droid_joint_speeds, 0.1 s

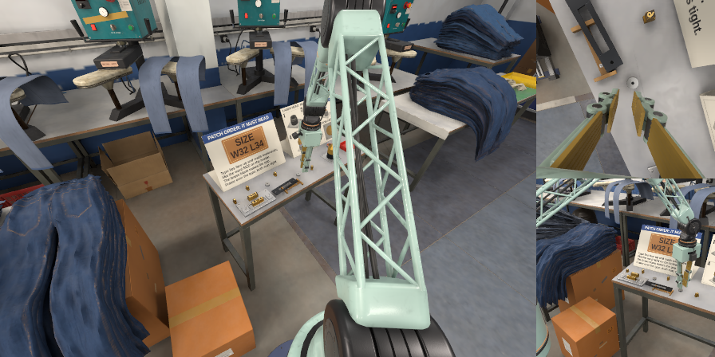R joints 30 55 89 1 37 80, 777 -436 890, -1 2 -100, 93 -36 -2, 27. Torso joints 225. Camera 53 171 1660, 65 -34 -68, -47 -88 0

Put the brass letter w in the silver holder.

[0.19, 0.18, -0.49, 0.03, 0.32, 0.18, 0.84, 0.000]
